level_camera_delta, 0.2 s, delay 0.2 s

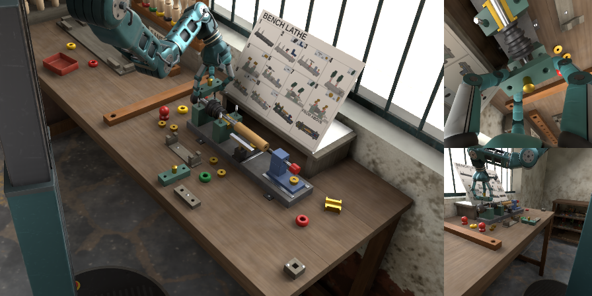R 39 931 1455, 0 100 0, -95 0 33, 66, tips 0 -27 152, 61 35 154, -24 14 152. Base. Camera 1093, 5 64 77, 100 -7 0

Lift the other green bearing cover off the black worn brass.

R464486489499496500485t500517492i480488501m521485489 B500500500
